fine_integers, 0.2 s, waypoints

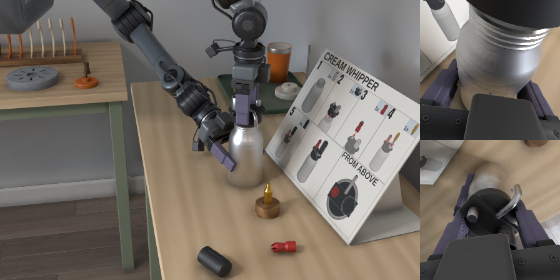R 547 -68 1025, 0 0 -100, -28 -96 0, 67. L 546 -67 908, 61 -68 -40, -75 -66 0, 80. Base. Camera 492 -1244 1549, -2 89 -45, 100 2 0
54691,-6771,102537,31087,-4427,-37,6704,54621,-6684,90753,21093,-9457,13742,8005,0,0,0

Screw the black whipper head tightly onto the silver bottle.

54623,-6762,101162,31089,-4433,-28,5500,54557,-6670,90791,21166,-9618,13708,7008,4,11,3
